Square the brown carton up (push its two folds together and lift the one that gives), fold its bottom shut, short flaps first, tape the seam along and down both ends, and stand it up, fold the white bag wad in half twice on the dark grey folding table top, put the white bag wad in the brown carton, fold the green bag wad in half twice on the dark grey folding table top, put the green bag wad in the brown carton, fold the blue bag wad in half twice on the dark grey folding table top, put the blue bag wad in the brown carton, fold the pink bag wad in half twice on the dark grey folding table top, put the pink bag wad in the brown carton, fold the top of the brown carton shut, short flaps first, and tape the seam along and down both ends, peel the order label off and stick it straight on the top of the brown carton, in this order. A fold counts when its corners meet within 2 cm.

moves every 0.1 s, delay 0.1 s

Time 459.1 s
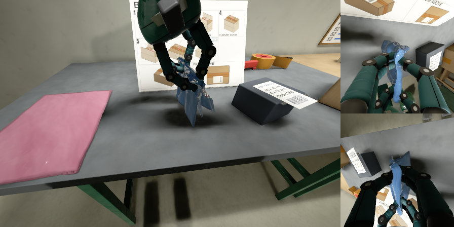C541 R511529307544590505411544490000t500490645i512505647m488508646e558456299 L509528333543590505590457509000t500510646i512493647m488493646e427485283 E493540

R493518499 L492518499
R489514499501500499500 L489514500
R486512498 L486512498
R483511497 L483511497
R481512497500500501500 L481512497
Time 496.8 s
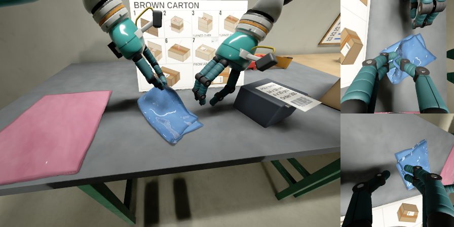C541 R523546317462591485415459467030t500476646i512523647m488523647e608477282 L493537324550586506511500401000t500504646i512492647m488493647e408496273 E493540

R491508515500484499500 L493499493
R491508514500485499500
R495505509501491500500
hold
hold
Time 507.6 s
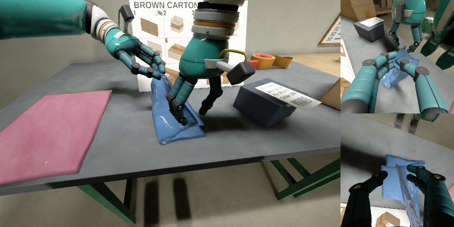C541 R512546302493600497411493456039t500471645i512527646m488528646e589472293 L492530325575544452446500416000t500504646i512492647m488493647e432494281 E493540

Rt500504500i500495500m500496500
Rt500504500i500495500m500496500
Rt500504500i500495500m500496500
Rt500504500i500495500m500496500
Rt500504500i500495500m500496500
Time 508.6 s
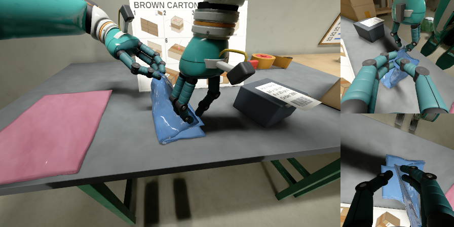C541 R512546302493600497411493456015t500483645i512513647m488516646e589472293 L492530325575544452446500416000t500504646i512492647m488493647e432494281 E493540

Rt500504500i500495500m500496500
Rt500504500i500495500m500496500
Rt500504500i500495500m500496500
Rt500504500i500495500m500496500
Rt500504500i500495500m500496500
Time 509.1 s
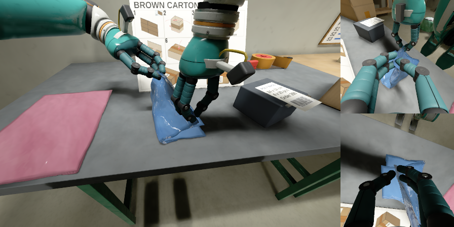C541 R512546302493600497411493456003t500489645i512506647m488511646e589472293 L492530325575544452446500416000t500504646i512492647m488493647e432494281 E493540

Rt500504500i500495500m500495500
Rt500505500i500494499m500495500
Rt500504500m500494500
Rt500502499m500493499
Ri500496498m500492498
Rt500514494i500489495m500491495
Rt500524488i500481490m500485491
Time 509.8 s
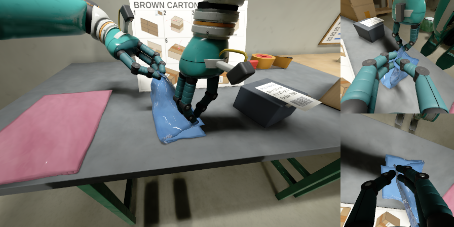C541 R512546302493600497411493456000t500488647i512505648m488506648e589472293 L492530325575544452446500416000t500504646i512492647m488493647e432494281 E493540

Rt500531482i500475486m500479488
hold
hold
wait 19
R493492499501502497500 L494500501500499500500
R486484498503505494500e477487509 L487500502500498500500
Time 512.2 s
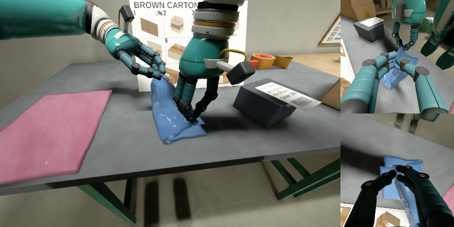C541 R512546302494600497410493456000t500490647i512505648m488505647e589472294 L492530325575544452446500416000t500504646i512492647m488493647e432494281 E493540

R482482497503506493500e471485510 L483500502500497500500
R482484496503506493500t500529483 L484501501501497501500
R479486496503506492500i500480488 L485501501501497501500
R475487496503506491500m500481489 L484502501501498501500
R472491495503506491500 L482503501500498501500
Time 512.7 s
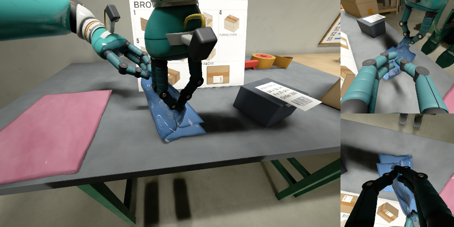C541 R501537301508600503406508466000t500493645i512501647m488504646e574466298 L484530326577546456451500413000t500504646i512492647m488493647e425496279 E493540

R471494495503506492500 L482505500500497501500
R470500495503505492500 L482506500501497501500
R469505495503505492500 L482507500501498501500e488499495
R469510495503506491500 L483509500500498501500
R470513496502506492500 L484510500500497501500
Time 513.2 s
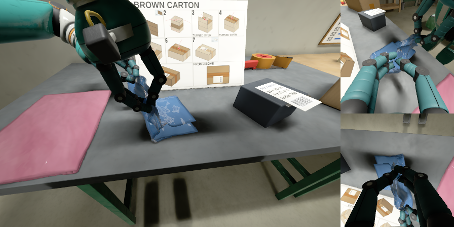C541 R486536298525597506406525477000t500493645i512501647m488504646e548465299 L474533326578548460455500411000t500504646i512492647m488493647e418498276 E493540

R474515497501506494500 L484512499500497501500
R480515498502506495500 L485511499501498501500
R483516498502505496500 L487512499501498502500
R485516498501505496500 L488511500501498502500
R490510499 L492506500
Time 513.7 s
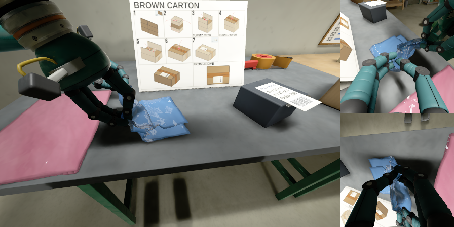C541 R474544297536593505408536488000t500494645i512501647m488504646e527471293 L466540326579550464459500409000t500504646i512492647m488493647e414499274 E493540

L497502500500499500500
R500501500
hold
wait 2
L500501500t500476484i500519490m500519490
L499501500t500493493i500506495m500505495
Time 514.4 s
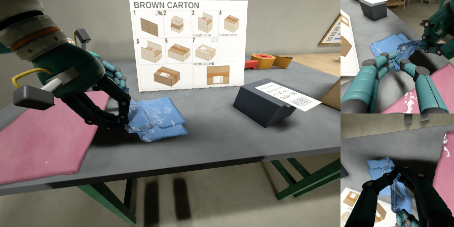C541 R472546297537593505408538490000t500494645i512501647m488504646e523473291 L465541326579550465460500408000t500504646i512492647m488493647e413500273 E493540

L498502500t500513499i500491499m500490499
L497502500t500520500i500485500m500484500
L497501499t500521501i500484501m500483501
L498501499t500512501i500490501m500490501
L498501500t500503500i500497500m500497500
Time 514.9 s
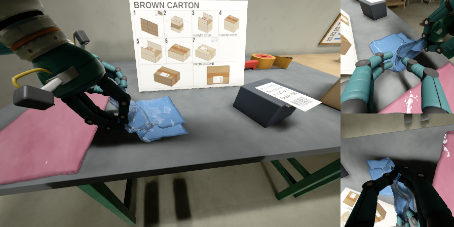C541 R472546297537593505408538490000t500494645i512501647m488504646e523473291 L464542326579550465460500408024t500521645i512480646m488480646e412500273 E493540

L498501500
L498501500
L496500500t500504500i500496500m500495500
L490490503t500513500i500487500m500487500
L483479507t500512500
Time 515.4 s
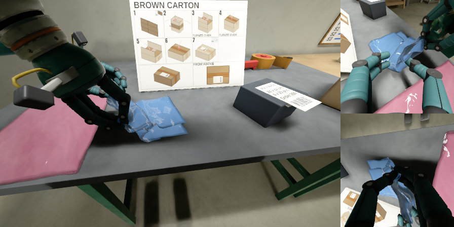C541 R472546297537593505408538490000t500494645i512501647m488504646e523473291 L462542326579550465460500408032t500525646i512476646m488476646e412500273 E493540

L480473509
L480473508
L482477503500499502500
L484482498501497506500
L486487495503495509500
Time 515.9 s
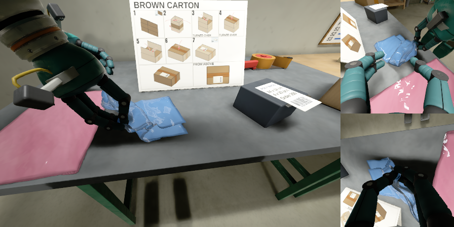C541 R472546297537593505408538490000t500494645i512501647m488504646e523473291 L453530330579551466460500408055t500537646i512464646m488464646e410492275 E493540

L489490492504494511500e465498479
L491492489504494512500
L491492488504494512500
L490492488504494512500
L491492490503494511500
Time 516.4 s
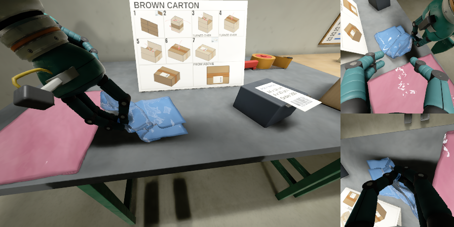C541 R472546297537593505408537490000t500494645i512501647m488504646e523473291 L446524325569569478471500404055t500537646i512464646m488464646e392491265 E493540

L494496494502496507500
L498499498
hold
hold
R494504497500500499500
